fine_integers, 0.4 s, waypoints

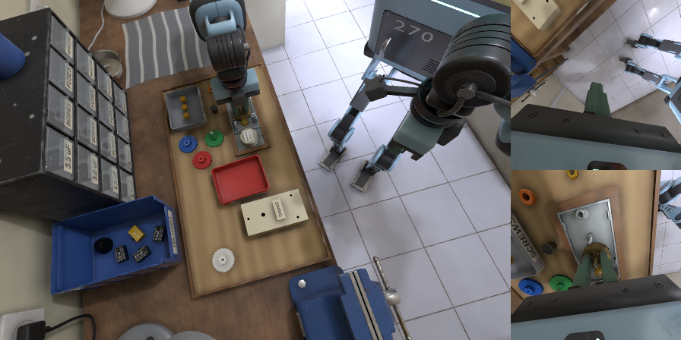R 457 -323 924, 1 0 -100, -79 61 -1, 18. L 426 55 1086, 0 0 -100, -100 -4 0, 0. Base. Camera 720 6 1532, -22 -28 -93, -61 79 -9
45727,-32310,92432,-13816,28125,-78,1824,42573,5471,108556,-22643,21686,-1,0,0,0,0

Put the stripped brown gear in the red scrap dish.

45723,-32316,94590,-13818,28112,-67,1285,42580,5483,108553,-22645,21687,0,15,-9,-8,-1
